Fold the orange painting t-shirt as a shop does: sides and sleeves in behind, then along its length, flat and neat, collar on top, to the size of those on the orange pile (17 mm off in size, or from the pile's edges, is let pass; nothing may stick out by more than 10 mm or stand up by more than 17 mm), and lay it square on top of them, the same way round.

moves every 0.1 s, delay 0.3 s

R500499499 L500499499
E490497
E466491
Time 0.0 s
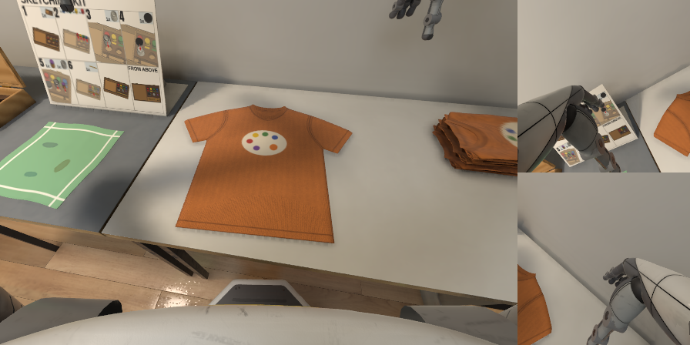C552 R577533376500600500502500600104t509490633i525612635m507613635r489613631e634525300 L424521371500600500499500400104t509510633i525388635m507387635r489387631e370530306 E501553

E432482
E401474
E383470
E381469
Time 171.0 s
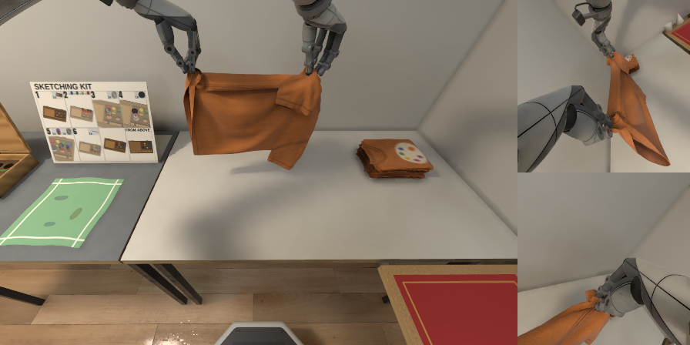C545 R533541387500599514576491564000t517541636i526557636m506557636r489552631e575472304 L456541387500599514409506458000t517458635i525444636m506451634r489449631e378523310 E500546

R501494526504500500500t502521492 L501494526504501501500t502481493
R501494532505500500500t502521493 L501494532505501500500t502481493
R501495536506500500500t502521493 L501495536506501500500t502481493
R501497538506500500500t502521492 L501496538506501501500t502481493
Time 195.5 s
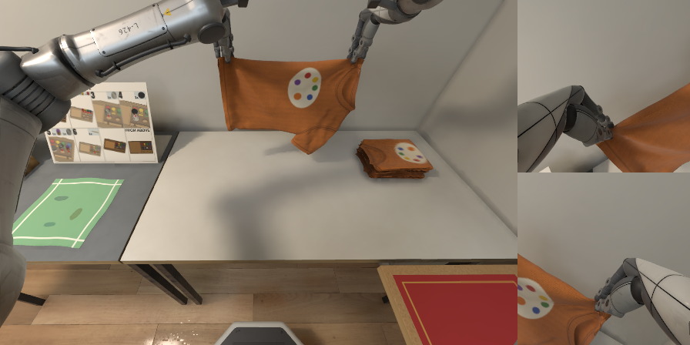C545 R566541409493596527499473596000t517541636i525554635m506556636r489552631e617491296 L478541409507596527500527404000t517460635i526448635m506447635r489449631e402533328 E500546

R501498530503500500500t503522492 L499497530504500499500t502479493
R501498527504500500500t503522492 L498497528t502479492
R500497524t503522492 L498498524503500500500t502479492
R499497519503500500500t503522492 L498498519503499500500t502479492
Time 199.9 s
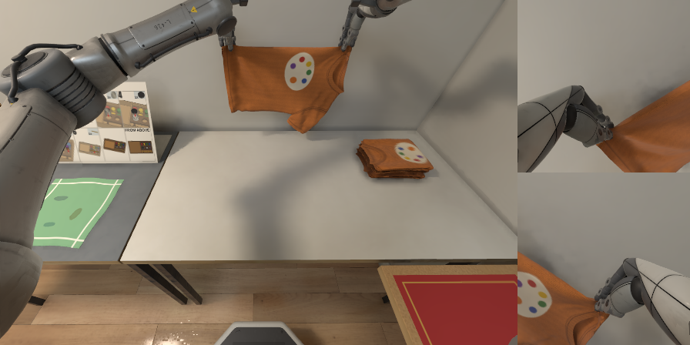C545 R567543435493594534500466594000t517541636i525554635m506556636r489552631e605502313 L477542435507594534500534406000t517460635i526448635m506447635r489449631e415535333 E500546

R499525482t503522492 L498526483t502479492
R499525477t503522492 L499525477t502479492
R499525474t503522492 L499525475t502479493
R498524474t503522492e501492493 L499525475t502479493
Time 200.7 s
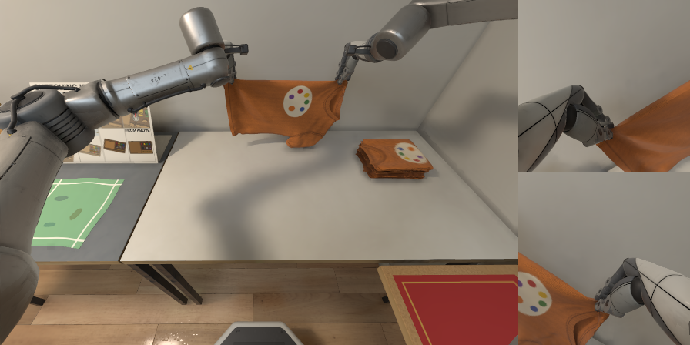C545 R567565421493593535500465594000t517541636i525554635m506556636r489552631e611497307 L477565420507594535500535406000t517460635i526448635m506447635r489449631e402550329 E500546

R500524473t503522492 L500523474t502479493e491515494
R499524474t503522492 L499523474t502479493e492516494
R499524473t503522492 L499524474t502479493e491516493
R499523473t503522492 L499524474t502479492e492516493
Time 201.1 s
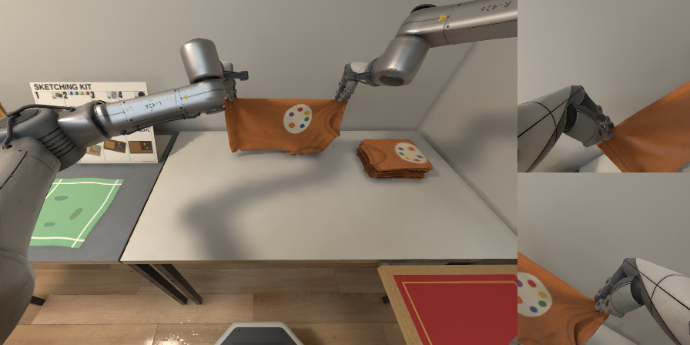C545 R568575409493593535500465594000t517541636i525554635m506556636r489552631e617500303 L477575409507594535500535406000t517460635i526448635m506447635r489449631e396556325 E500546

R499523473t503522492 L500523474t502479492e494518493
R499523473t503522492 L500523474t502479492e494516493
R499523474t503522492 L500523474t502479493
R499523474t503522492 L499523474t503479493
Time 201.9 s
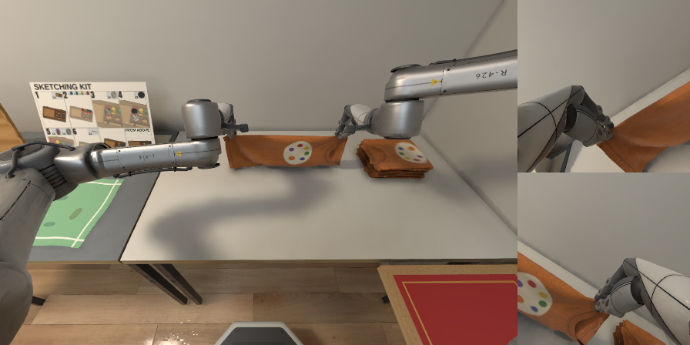C545 R568596387493593535500465594000t517541636i525554635m506556636r489552631e628510298 L477596387507594534500535406000t517460635i526448635m506447635r489449631e389571318 E500546

R500522473t503522492 L500523474t502479493e497517491
R500522473t503522492 L500522473t502479493e498518491
R499522473t503522492 L500522473t502479493e498519490
R499522473t503522492 L500522473t502479492e498518490
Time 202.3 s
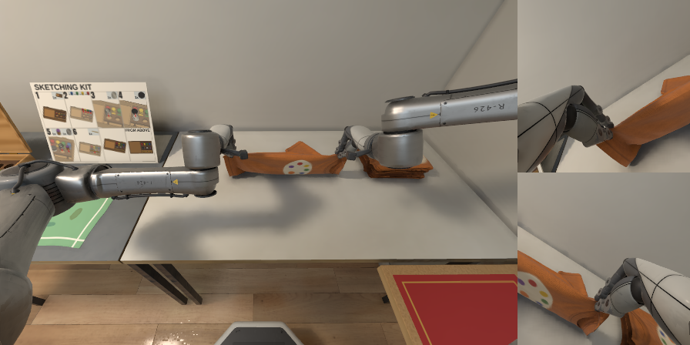C545 R568607376493594534500466594000t517541636i525554635m506556636r489552631e632517297 L477607376507594534500534406000t517460635i526448635m506447635r489449631e387579314 E500546

R499521474t503522492e508522498 L499521474t502479492e498516490
R498519475t503522492e518540487 L499520476t502479492e499516490
R499517477t503522492e524553477 L500517477t503479493e499514491
R500516478t503522492e524557471 L501515478t503479493e500513492
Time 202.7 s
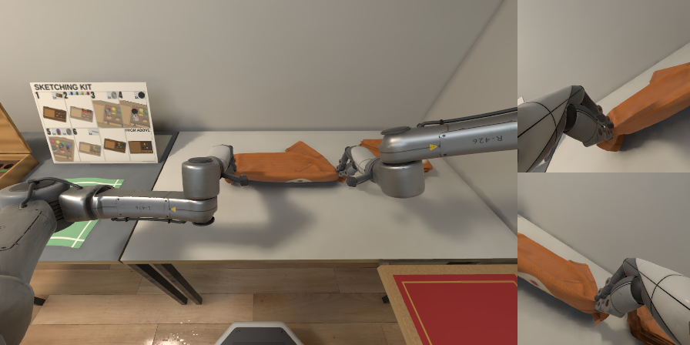C545 R568616365493594534500466594000t517541636i525554635m506556636r489552631e635524296 L477616364507594534500534406000t517460635i526448635m506447635r489449631e386587309 E500546

R500514478t503522492e520558468 L500514478t503479493e500513491
R500513478t503522492e517559463 L499514478t503479492e500514490
R499513478501499500500t503522492e513560460 L499514478t503479492e500513491
R500511480t503522492e508555462 L499511480t503479492e500511492
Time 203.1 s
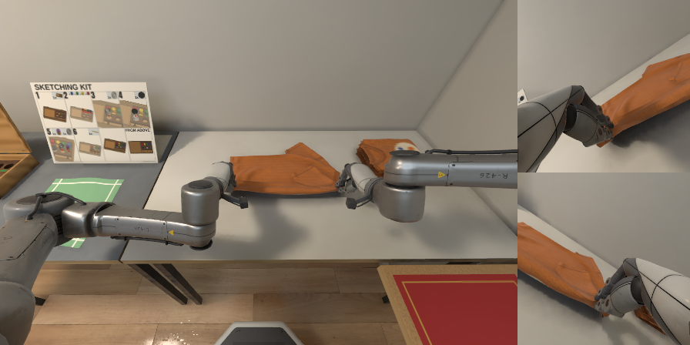C545 R567624355493594533500467594000t517541636i525554635m506556636r489552631e645548284 L477623355507594534500534406000t517460635i526448635m506447635r489449631e385593305 E500546

R500509484t503522492e503546466 L499509483t502479493e500509493
R499506489t503522492e500533475 L500506489t503479493e501506496
R499503493t503522492e499521485 L500504493t503479493e501503498
R499501497t503522492 L499501496t503479492
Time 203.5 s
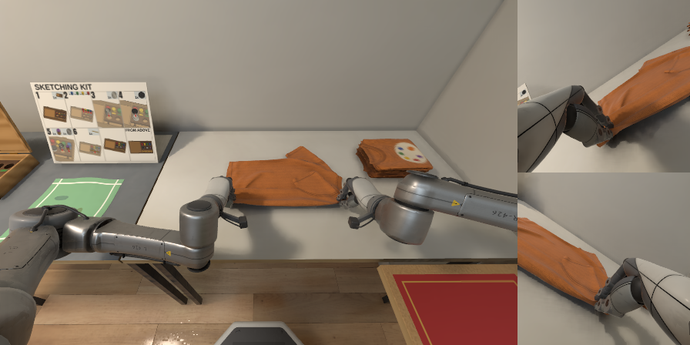C545 R568628347493594533499467594000t517541636i525554635m506556636r489552631e649566272 L477628347507594534500534406000t517460635i526449635m506447635r489449631e385597302 E500546

Rt503522492 Lt503479492
Rt503522492 Lt503479492
Rt503522492 Lt502479493
Rt503522492 Lt503479493
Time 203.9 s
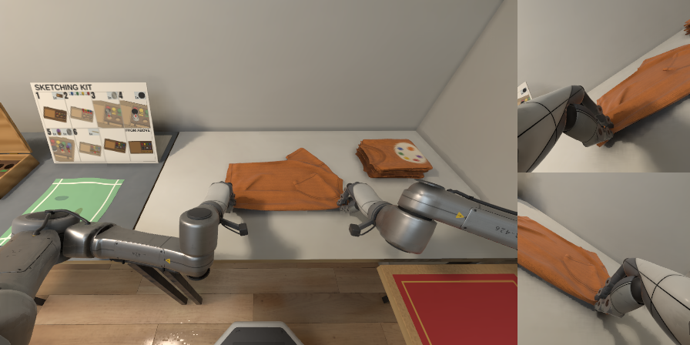C545 R568630345493594534499466594000t517541636i525554635m506556636r489552631e649576264 L477630345507594534500534406000t517460635i526449635m506447635r489449631e386599301 E500546

Rt503522492i498492496 Lt502479493i496509497
Rt501514495i499498499m500499499r500505501 Lt501487495i498502499m500499499r500495501
Rt499499498i500510500m500509500r500512501 Lt499501498i500489501m501489500r500484501
Rt498489499i500517501m500514500r500517501 Lt498511499i501483500m501483500r500482500
Rt498486499i500518500m500515500r500512499 Lt498514500i500481501m500484500r500488499
Rt498489500i500512499m500509500r500510499 Li499488499m500490500r500492499
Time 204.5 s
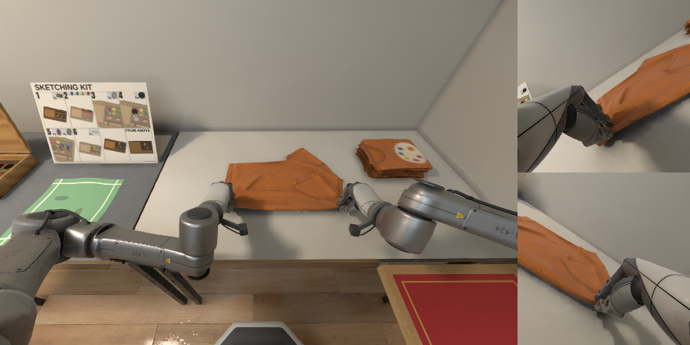C545 R568630345493594534499466594000t517541636i524554636m506557635r489555632e649576264 L477630345507594534500534406000t517459635i525445636m506445635r489446632e386599301 E500546

Ri500504499 Lt499504500i499496499r500495500
Lm500499500
hold
hold
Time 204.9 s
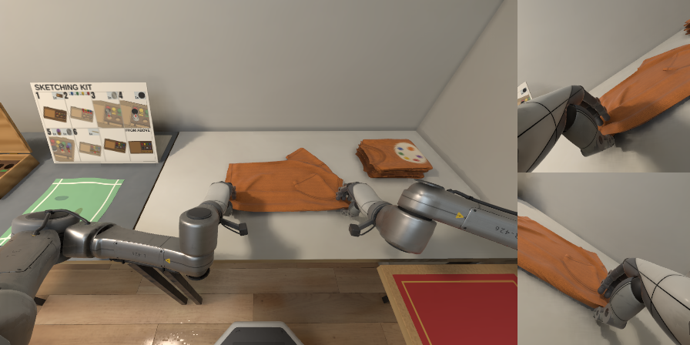C545 R568630345493594534499466594028t515529634i524573635m507573635r489572631e649576264 L477630345507594534500534406028t515472634i525427635m507427635r489428631e386599301 E500546

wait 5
R500497499 L499497500
R499494499 L499494500499500500500
R499489501499500500500 L500490500498500500500
R499485503497500500500 L500486501497500499500
R497482508496500500500 L499482505497500499500
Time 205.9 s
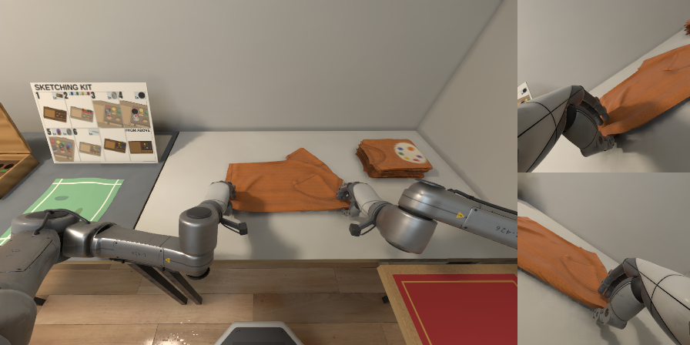C545 R568629345493594534499466594029t515528634i524573635m507573635r489573631e649575264 L477629345507594533500533406029t515472634i525427635m506427635r489427631e385598301 E500546

R495480513495500501500 L499480508496500500500
R493478520494500501500 L499479514494500500500e500479515
R491478527494500501500 L499479519494500499500e499476515
R488481533494500501500 L499481522494500499500e499477513
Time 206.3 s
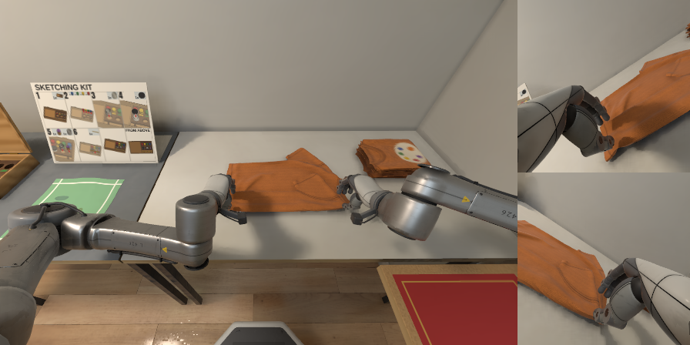C545 R567623348493595529500470596029t515528634i524573635m507573635r489573631e649571268 L477623347508595529500529404029t515472634i525427635m506427635r489427631e386596303 E500546

R487483537494500500500 L499484525494500499500
R486486541494500500500 L499486527494500499500
R485489544494500501500 L499489529494500499500
R485491546494500501500 L499492531494500499500
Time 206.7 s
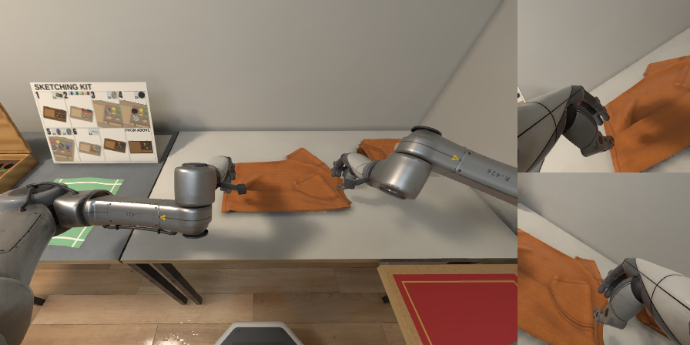C545 R562614362491598519500481598029t515528634i524573635m506573635r489573631e643569284 L477614356509598519500519402029t515472634i525427635m506427635r489427631e386585310 E500546

R485494546495500501500 L499494531494500499500e505485510
R485496546495500501500 L499495530494500499500e506486510
R485497545495500500500 L499497529495500499500e507489509
R486499542496500500500 L499499528496500499500
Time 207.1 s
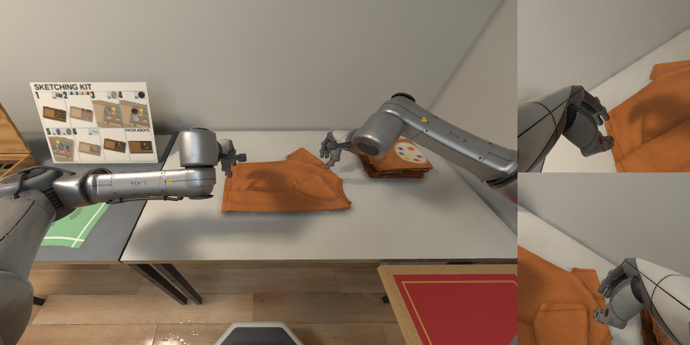C545 R555611382490599508500492600029t515528634i524573635m506573635r489573631e631570300 L477611369510599508500508400029t515472634i525427635m506427635r489427631e387578315 E500546

R487500539498501500500 L499501526497500500500
R489501534500501500500e471505522 L499502522498500500500
R491502529 L499502519
R493503521501500500500 L499502514
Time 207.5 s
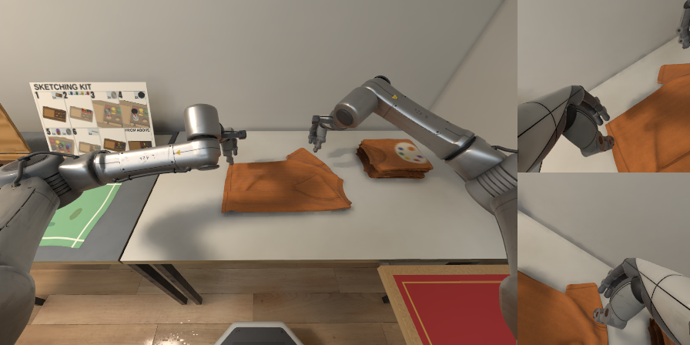C545 R549610400489599500500500600029t515528634i524573635m506573635r489573631e618570314 L477611382510599500500500400029t515472634i525427635m506427635r489427631e391574318 E500546

R496502514 L500502509
R498502508 L500502504
R499502503 L500501501
hold
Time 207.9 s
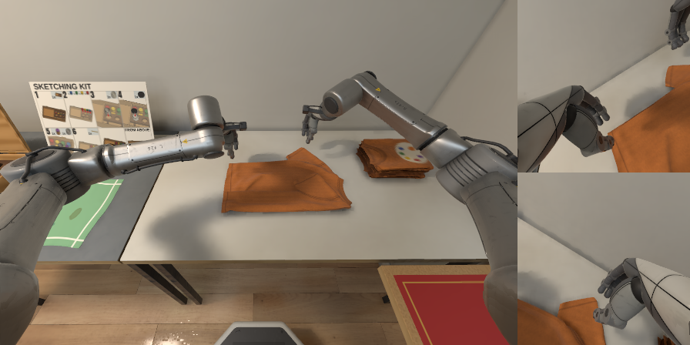C545 R546611410489599499500501600029t515528634i524573635m506573635r489573631e610570319 L477612388510599499500499400029t515472634i525427635m506427635r489427631e393573320 E500546

R500500500
L500500499
hold
hold
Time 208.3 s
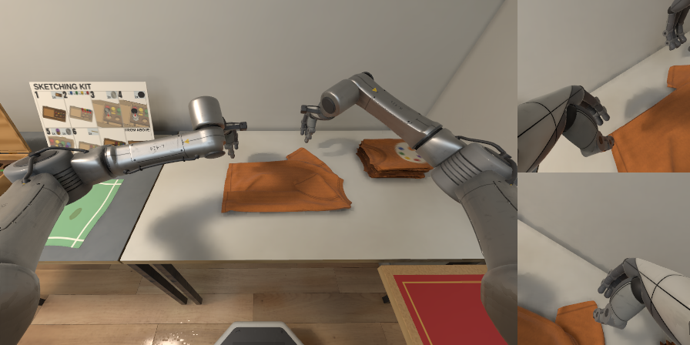C545 R546612412489599500500500600029t515528634i524573635m506573635r489573631e608571320 L477612389510599500500500400029t515472634i525427635m506427635r489427631e394574320 E500546

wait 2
L499499500501505500500
L500499500501511501500
R500500499 L500500500501514501500
R500501499 L500500501502516501500
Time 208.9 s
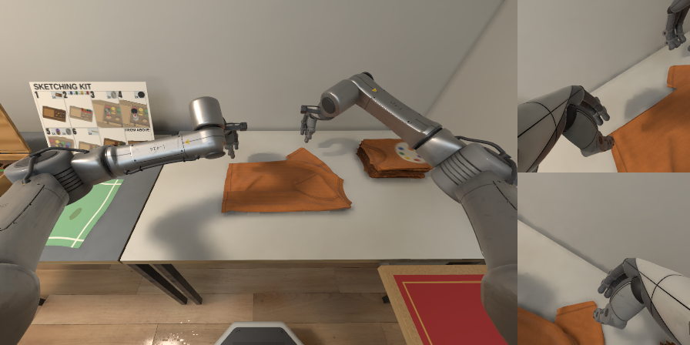C545 R546612412489599500500500600029t515528634i524573635m506573635r489573631e608571320 L477613389510599500499500400029t515472634i525427635m506427635r489427631e393574320 E500546

R500502499 L500501502502517501500
R500502499 L501501502501517501500
R500503499500500499500 L501503502501517501500e496490500
R500504499 L501504503502517501500
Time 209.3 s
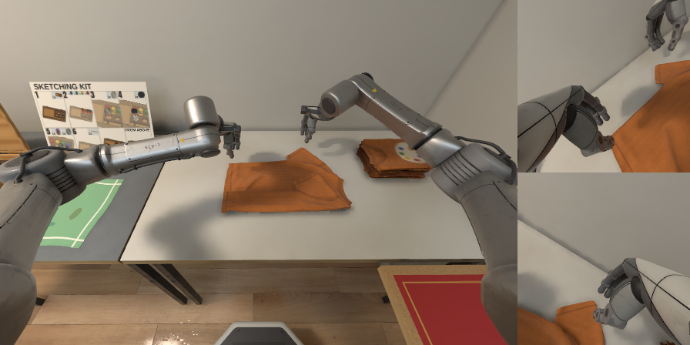C545 R546613412489599500500500600029t515528634i524573635m506573635r489573631e608571320 L477613390508600500477502403029t515472634i525427635m506427635r489427631e390572318 E500546

R500505499 L500504503502517501500
R500506499 L500505502501517501500
R500506500 L500506501501517501500
R500506499500500499500 L501507501502517501500
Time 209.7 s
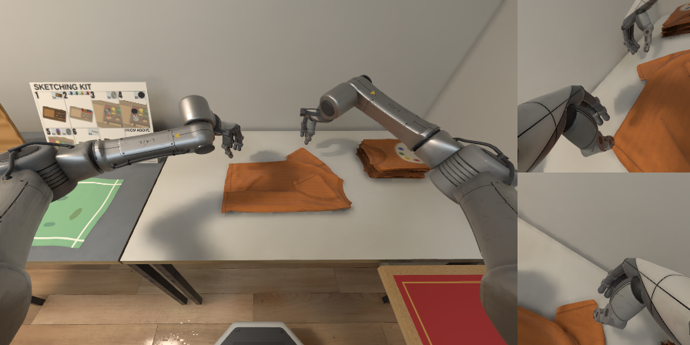C545 R546615412490600500500500600029t515528634i524573635m506573635r489573631e608572320 L478615392506600500452503412029t515472634i525427635m506427635r489427631e389568318 E500546

R500507499 L501507501502517501500
R500508499 L500507500501517501500
R501509499 L500508500501517501500
R500509499 L500509500501517501500
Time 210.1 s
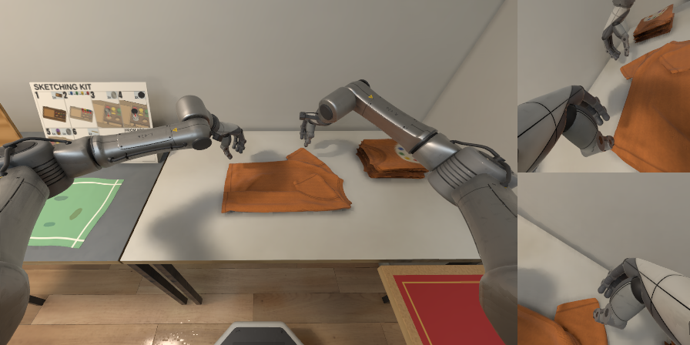C545 R546619412491600500500500600029t515528634i524573635m506573635r489573631e608573320 L478619393504600501431503428029t515472634i525427635m506427635r489427631e389566319 E500546

R500510499500500499500 L500510499501517501500
R500511499 L500510499502517501500
R500511499 L500511499502518502500
R500510499 L500511499501518502500
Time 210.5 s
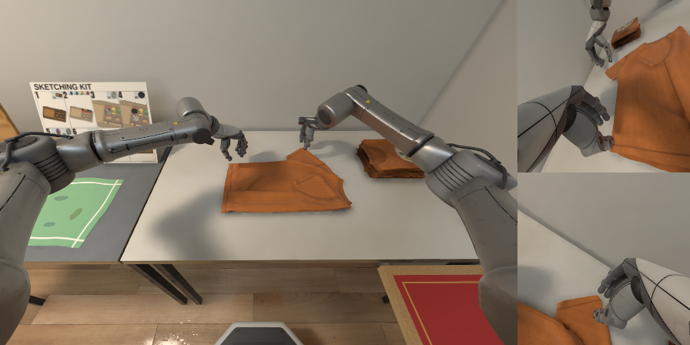C545 R546622412491600500500500600029t515528634i524573635m506573635r489573631e607575319 L478622393503600501416503446029t515472634i525427635m506427635r489427631e390565320 E500546

R500510499 L501510499501517502500
R499509498 L500508499501517501500
R499507498501500499500e495508500 L500507498501517501500
R500505499 L500506498501516502500
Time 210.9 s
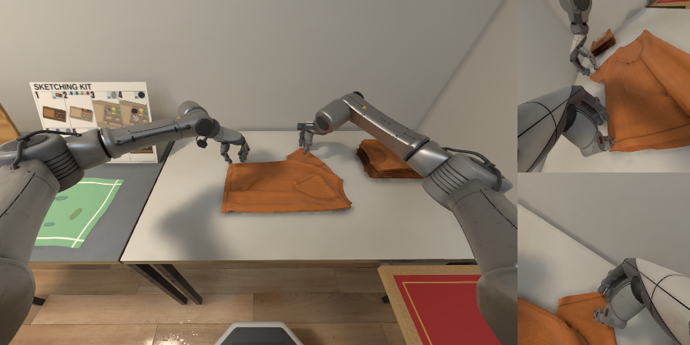C545 R546628412492600500500500600029t515528634i524573635m506573635r489573631e607577319 L478628393501600503405502470029t515472634i525427635m506427635r489427631e394566322 E500546

R500503499 L500503499501511501500
R500501499 L500501499
R500500499 L499501498500501501500
hold
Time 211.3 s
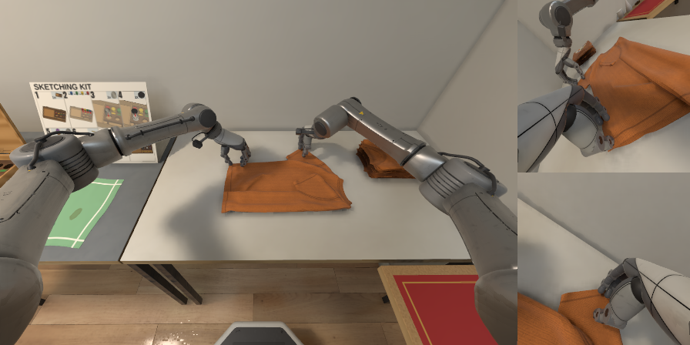C545 R546632412493600500500500600029t515528634i524573635m506573635r489573631e606579318 L478632393500600505400500498029t515472634i525427635m506427635r489427631e400568325 E500546

L500499499
hold
hold
hold
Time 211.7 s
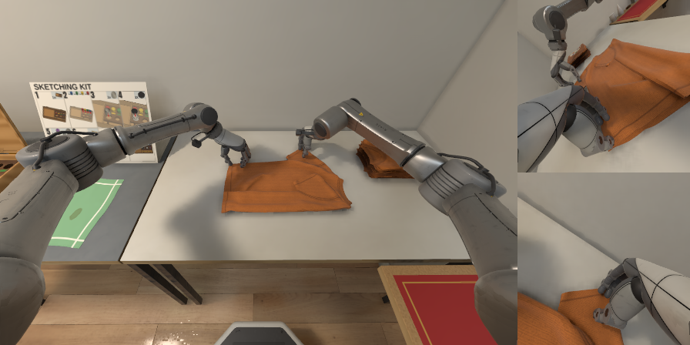C545 R546632412493600501500499600029t515528634i524573635m506573635r489573631e606580318 L478632393500600505400500500029t515472634i525427635m506427635r489427631e400568325 E500546

L500498499
L501498499
hold
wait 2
R499500499 L500501499
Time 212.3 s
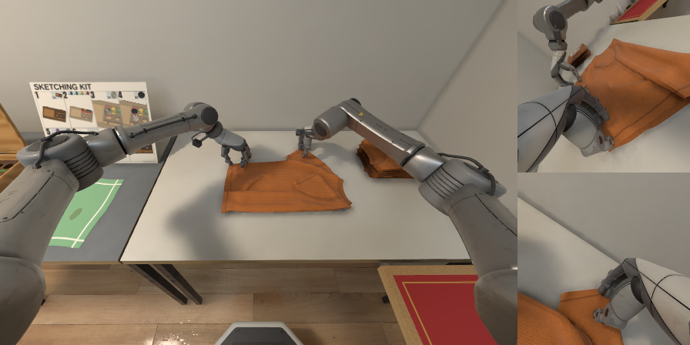C545 R546632412493600501500499600029t515528634i524573635m506573635r489573631e606580318 L478632393500600505400500500029t515472634i525427635m506427635r489427631e400568325 E500546

R499501499 L500503499
R500502499 L499504499
R500502499 L499504500
R499502498 L500505500
R499502499 L499507499i500500501
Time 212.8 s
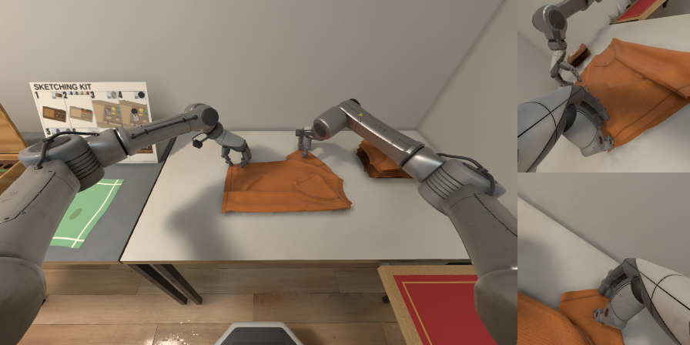C545 R546633412493600501500499600029t515528634i524573635m506573635r489573631e606580318 L478633393500600505400500500029t515472634i525427635m506427635r489427631e401569325 E500546

R500502500 L499508499500500500500
R500503500 L499507499t500499500
Rt500501500
Rm500500501 L498506499
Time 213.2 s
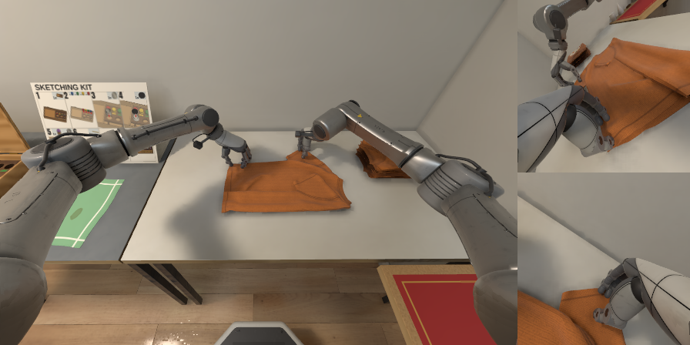C545 R546633413493600501500499600029t515528634i524573635m506573635r489573631e605580319 L478634394500600506400500500028t515472634i525428635m506427635r489427631e401570326 E500546

Lt500498500i500498501
hold
L499505499i500498501
hold
hold
Li500497501
Rm500501501
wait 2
Rt501504500i500497500m500497500r500497500 Lt501496500i500503500m500503500r500503500
Rt501505500i500496500m500495500r500495500 Lt501495500i500505500m500505500r500505500
R500503499499500500500t501505500i500496500 Li500505500r500505500
Rt501504500i500496500m500496500r500495500 Lt501496500i500505500m500505500r500505500
Rt501504500i500496500m500496500r500495500 L498505499t501496500i500505500m500505500r500505500
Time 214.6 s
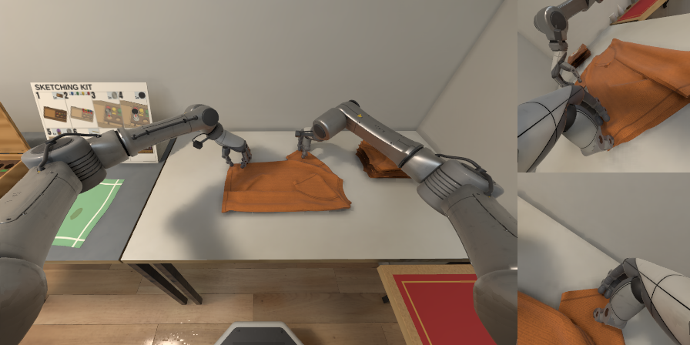C545 R546633413493600501500499600025t515530634i524571635m506570635r489571631e605580319 L479633394501600505400501500024t515469634i525429636m506429635r489428631e401570326 E500546

Rt501504500i500495500m500496501r500495500 Lt501496500i500505500m500505500r500505500
Rt501504500i500495500m500496501r500495500 Lt501496500i500505500m500505500r500505500
Rt501504500i500495500m500496501r500495500 Lt501496500i500505500m500505500r500505500
Rt501504500i500495500m500496500r500495500 L498506499t501496500i500505500m500505500r500505500
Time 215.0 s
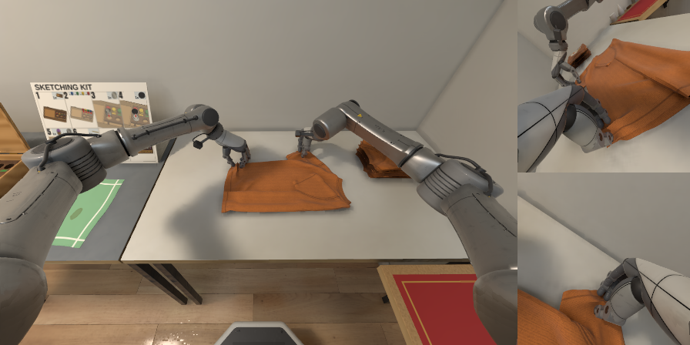C545 R546633413493600500500500600014t516535634i524566635m506564635r489565631e605580319 L479633394501600505400501500013t516464634i525436635m506435635r489435631e401570326 E500546

Rt501505500i500495500m500496500r500495500 Lt501496500i500505500m500505500r500505500
Rt501505500i500495500m500496500r500495500 Lt501495500i500502500m500505500r500505500
Rt501505500i500495500m500496501r500495500 L498505499t501494500i500499500m500506500r500505500
Rt501505500i500494500m500496501r500495500 Lt500499499m500506499r500505500
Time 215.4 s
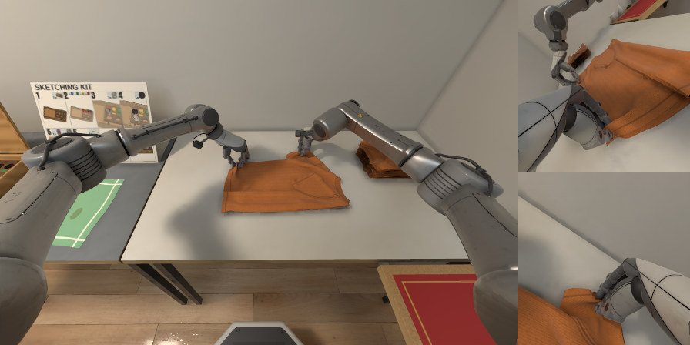C545 R546633413493600500500500600004t517539634i524560636m506558635r489559631e605580319 L478633394500600505400500500003t517461635i525442636m506441636r489441631e401570326 E500546

Rt501507499i500494498m500495500 L499506499t501495498i500503499m500503498
Rt501508498m500498499 Lt501489496i499507498m500504497
Rt502515495i498493497m500497498 Lt502483495i499509497m499505497
R500503499t503521493i497490496m500495497 Lt502481494i498509497
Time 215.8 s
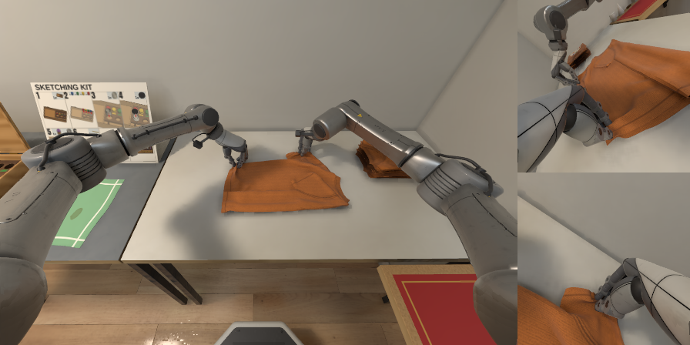C545 R546633413493600500500500600000t517541636i525556636m506554636r489552632e605580319 L478633394500600506400500500002t517461635i525442636m507444637r489447632e401570326 E500546

Rt503521493 Lt502482494i498509497
Rt503521493 Lt502482494
Rt503521493m499495498 Lt502482494
Rt503521493 Lt502482494
Rt503521493 Lt502482494
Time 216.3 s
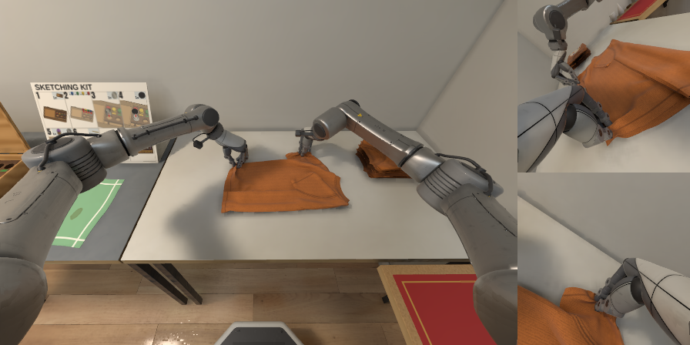C545 R546633413493600500500500600000t517541636i525554635m507553635r489551631e605580319 L479633394500600505400500500000t517460635i525444636m506444636r489448632e401570326 E500546

Rt503521493 Lt502482494
Rt503521493 Lt502482494
Rt503521493 Lt502482494
Rt503521493 Lt502482494
Rt503521493 Lt502482494
Rt503521493 Lt502482494
R500502499t503521493 Lt502482494
Rt503521493 Lt502482494
Rt503521493 Lt502482494
Rt503521493 Lt502482494
R500503499t503521493 Lt502482494
Rt503521493 Lt502482494
Rt503521493 Lt502482494
Rt503521493 Lt502482494
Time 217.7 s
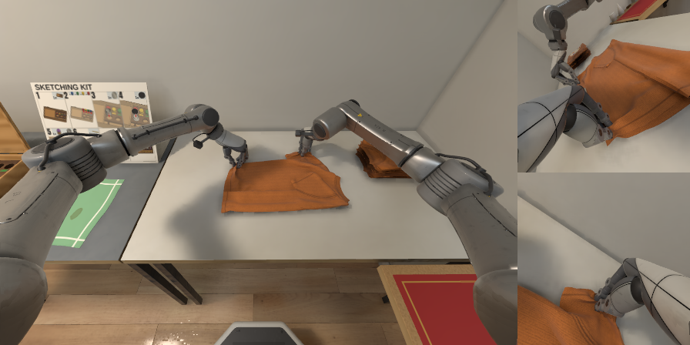C545 R546633413493600500500500600000t517541636i525553635m507553635r489551631e605580319 L479633394500600505400500500000t517460635i525444636m506444636r489448632e401570326 E500546

Rt503521493 Lt502482494
Rt503521493 Lt502482494
Rt503521493 Lt502482494
Rt503521493 Lt502482494
Rt503521493 Lt502482494
Rt503521493 Lt502482494
Rt503521493 Lt502482494
Rt503521493 Lt502482494
Rt503521493 Lt502482494
Rt503521493 Lt502482494
Rt503521493 Lt502482494
Rt503521493 Lt502482494
Rt503521493 Lt502482494
Rt503521493 Lt502482494
Rt503521493 Lt502482494
Rt503521493 Lt502482494
Rt503521493 Lt502482494
Rt503521493 Lt502482494
Rt503521493 Lt502482494
Rt503521493 Lt502482494
Rt503521493 Lt502482494
Rt503521493 Lt502482494
Rt503521493 Lt502482494
Rt503521493 Lt502482494
Rt503521493 Lt502482494
Rt503521493 Lt502482494
Rt503521493 Lt502482494
Rt503521493 Lt502482494
Rt503521493 Lt502482494
Rt503521493 Lt502482494
Rt503521493 Lt502482494
Rt503521493 Lt502482494
Rt503521493 Lt502482494
R500502499t503521493 Lt502482494
R500500499t503521493 L499504498t502482494
R501496499500501500500t503521493 L499501498501500500500t502482494
R501491497501501500500t503521493 L499498497503500500500t502482494
R501485495502501500500t503521493 L500494495504500500500t502482494
R502479491502502500500t503521493 L501489492504500500500t502482494
R503474487502502500500t503521493 L501486491505500500500t502482494
R503471483502502500500t503521493 L501486490506501500500t502482494
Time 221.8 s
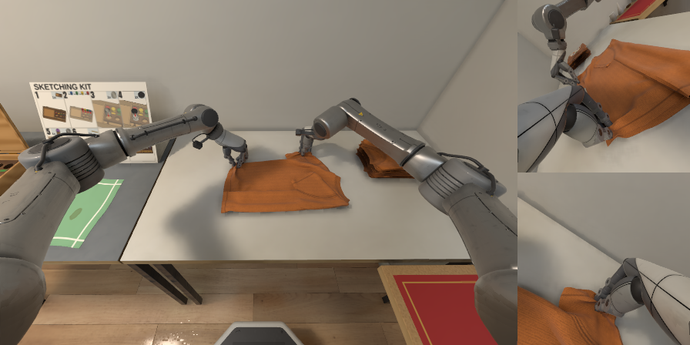C546 R546631411493600501501499600000t517541636i525553635m507553635r489551631e607578318 L478633393500600508400500500000t517459635i525443636m506444636r489448632e399569324 E500546

R503470479502502500500t503521493 L501487489506500500500t502482494
R504470475502502499500t503521493 L502487488505500500500t502482494
R504471471502502499500t503521493e515492491 L502488487505500500500t502482494
R503473469501502500500t503521493 L502490485505500500500t502482494
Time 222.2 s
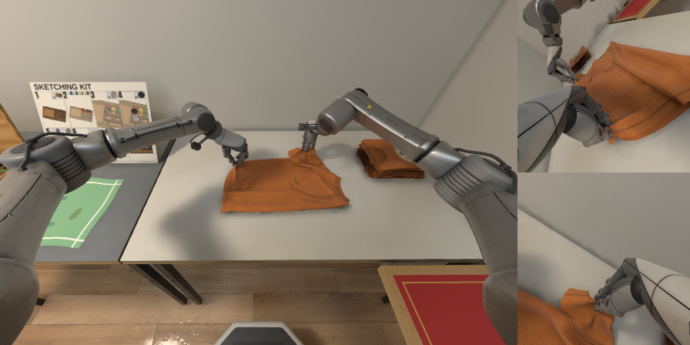C545 R548619406493600505504495600000t517541636i525553635m507553635r489551631e614573315 L479627390500599516400500500000t517459635i525443636m506444636r489448632e393566322 E500546

R503476470501502500500t503521493 L501491485505500500500t502482494
R502482474501501500500t503521493 L501494488504500500500t502482494
R501489479501501500500t503521493 L500497491503500500500t502482494
R501494486t503521493 L501499493502500500500t502482494
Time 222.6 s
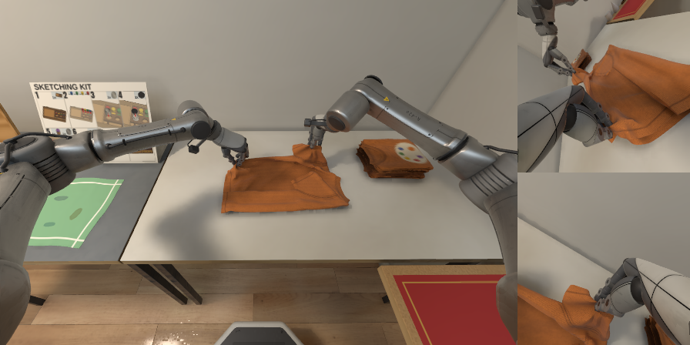C545 R549607394494599509507491599000t517541636i525553635m507553635r489551631e622569311 L480622385499597524400500500000t517459635i525443636m506444636r489448632e388565319 E500546

R500498492t503521493 L501499496502501500500t502482494m500506497
R500499496t503521493 L500499498t502482494
Rt503521493 Lt502482494
Rt503521493 Lt502482494
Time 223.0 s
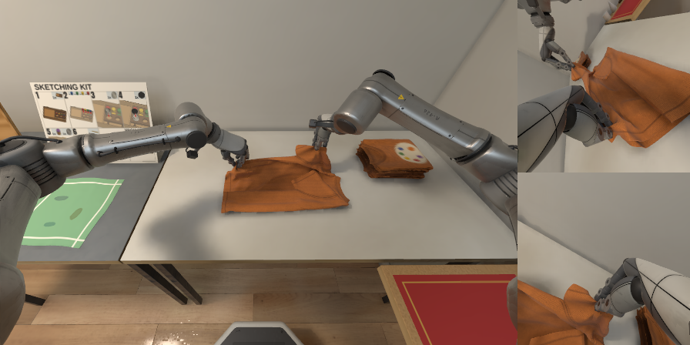C545 R550603387494599512509489599000t517541636i525553635m507553635r489551631e625567309 L480621382499596528400499500000t517459635i525443636m506444636r489448632e386565318 E500546

Rt503521493 Lt502482494
Rt503521493 Lt502482494
Rt503521493 Lt502482494
Rt503521493 Lt502482494
Rt503521493 Lt502482494i498510496
Rt503521493 Lt502482494
R500497498t503521493 L500497498500499499500t502482493
R500493496t503521493 L500495497t502482493
R500489494501500499500t503521493 L499492496501500500500t502482494
R500487491501501499500t503521493 L500490495503500500500t502482494
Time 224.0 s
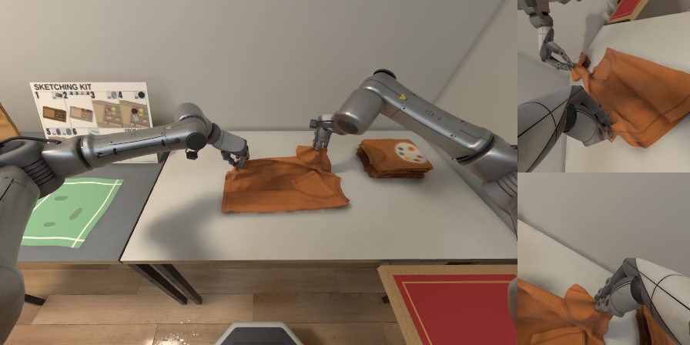C545 R550603386494599511509490599000t517541636i525553635m507553635r489551631e625567308 L480621382500596529400499500000t517459635i525443636m506444636r489448632e386565317 E500546

R500489486501501500500t503521493 L500491493503500500500t502482494
R501493481501501500500t503521493 L500495490503500500500t502482494
R501497477502501500500t503521493 L500499488504500500500t502482494e494501495
R500500475502501500500t503521493 L500501487504500500500t502482494
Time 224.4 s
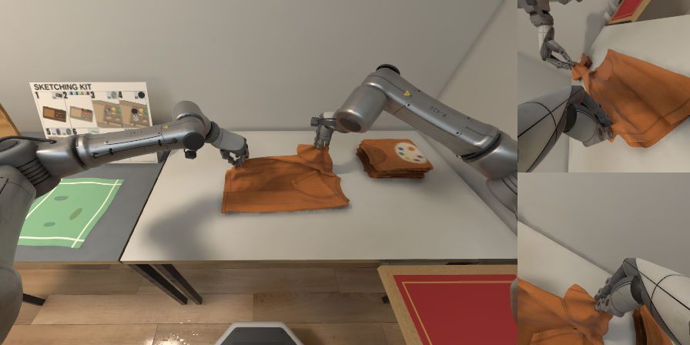C545 R550599383495599512510489599000t517541636i525553635m507553635r489551631e626564308 L481618380500595531400500500000t517459635i525443636m506444636r489448632e384564316 E500546

R500505476501502500500t503521493 L500503488503500500500t502482494
R500511479501502499500t503521493 L500505490503500500500t502482494
R500517481501501499500t503521493e503513493 L500506491504500500500t502482494
R499520482501501500500t503521493 L500508492504500500500t502482493
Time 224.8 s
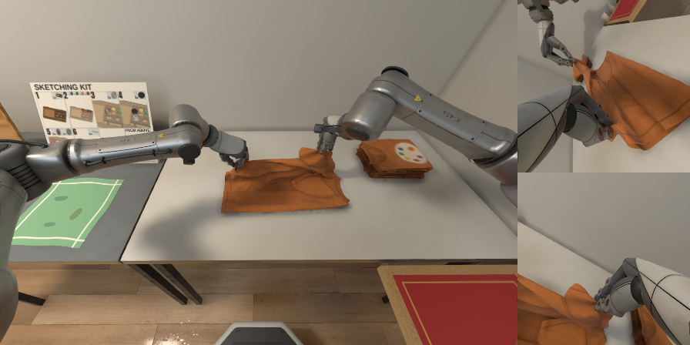C545 R551598375494599515511486598000t517541636i525553635m507553635r489551631e629564305 L480617376500593536400500499000t517459635i525443636m506444636r489449632e381565314 E500546

R499521483501501500500t503521493 L500508493504500500500t502482493
R499522484501501499500t503521493 L500508493504500500500t502482494
R499523486501501499500t503521493 L500508494504500500500t502482494
R499523488501501500500t503521493 L500508495504500500500t502482494
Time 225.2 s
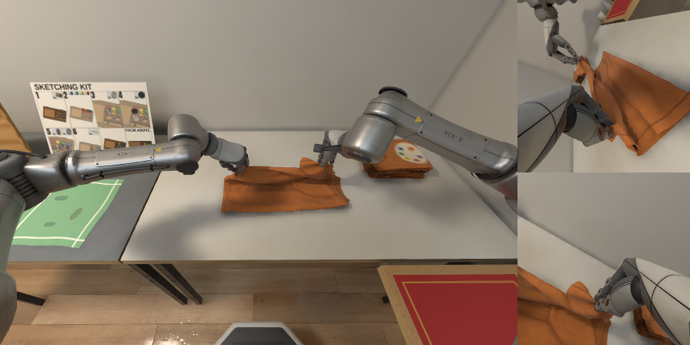C545 R551605367495598517513484598000t517541636i525553635m507553635r489551631e631568301 L481620373500591540400500499000t517459635i525443636m506444636r489449632e380569311 E500546

R499523490502501500500t503521493 L500508496504500500500t502482494
R499522492502502500500t503521493 L500507496503500500500t502482494
R499518495t503521493 L500506497503500499500t502482494
R500514496501501499500t503521493 L500505498t502482494
